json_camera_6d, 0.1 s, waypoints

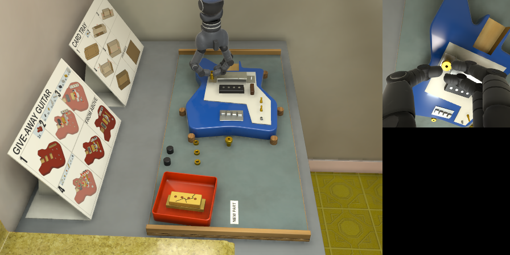R 75 -188 1440, 5 75 66, 96 -21 17, 9, tips 0 -19 159, 15 19 160, -15 5 157. Base. Camera 911, -5 -74 -67
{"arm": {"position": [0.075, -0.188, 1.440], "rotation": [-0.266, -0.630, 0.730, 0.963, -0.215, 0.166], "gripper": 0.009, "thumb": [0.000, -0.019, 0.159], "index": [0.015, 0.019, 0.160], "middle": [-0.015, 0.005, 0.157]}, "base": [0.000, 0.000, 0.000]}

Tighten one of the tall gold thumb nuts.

{"arm": {"position": [0.069, -0.187, 1.442], "rotation": [0.529, -0.584, 0.616, 0.847, 0.321, -0.423], "gripper": 0.000, "thumb": [0.000, -0.013, 0.155], "index": [0.015, 0.011, 0.157], "middle": [-0.015, 0.005, 0.157]}, "base": [0.000, 0.001, -0.001]}
